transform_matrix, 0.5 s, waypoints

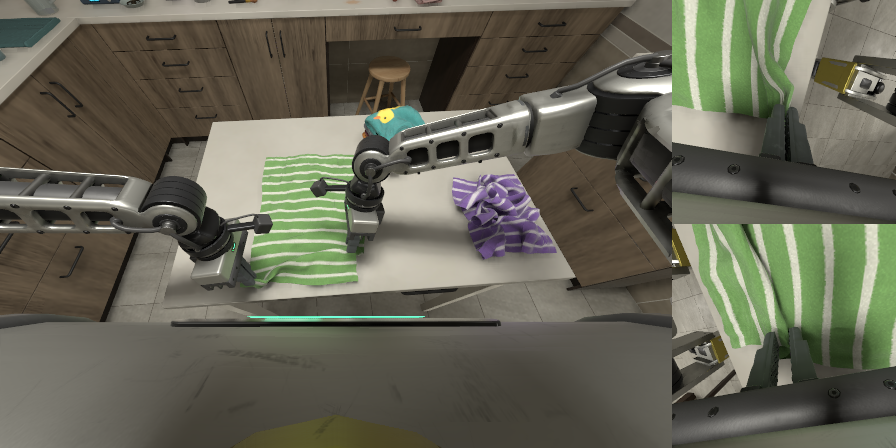R 301 -35 866, -31 12 -94, 95 5 -30, 13. L 220 175 885, -20 -15 -97, -98 -5 21, 2. Base. Head 0 62. Camera 104 0 1333, 47 0 -88, 0 -100 0
right matrix: -0.012 0.951 -0.309 0.301 0.991 0.052 0.122 -0.035 0.132 -0.305 -0.943 0.866; gripper: 0.013
left matrix: 0.084 -0.976 -0.199 0.220 -0.987 -0.054 -0.151 0.175 0.137 0.209 -0.968 0.885; gripper: 0.002
base: 0.000 0.000 0.000
head: -0.001 1.083

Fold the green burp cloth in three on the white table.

right matrix: -0.010 0.949 -0.317 0.302 0.991 0.052 0.125 -0.035 0.135 -0.312 -0.940 0.875; gripper: 0.020
left matrix: 0.084 -0.977 -0.198 0.220 -0.987 -0.054 -0.151 0.175 0.137 0.208 -0.968 0.885; gripper: 0.000
head: -0.001 1.074
